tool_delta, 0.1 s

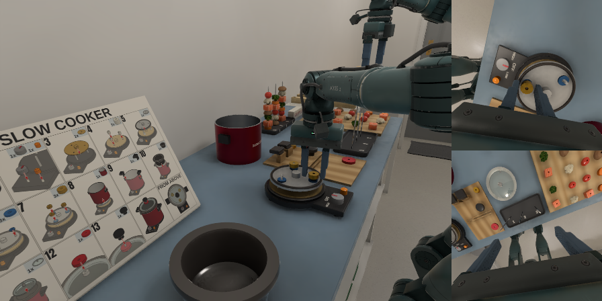R 475 113 967, 0 100 0, 70 0 71, 110. L 201 323 618, 1 100 -1, -91 1 42, 31. Base. Camera 399, -2 38 92, 100 4 0

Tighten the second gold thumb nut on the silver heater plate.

L500500500500500500500 B500500500
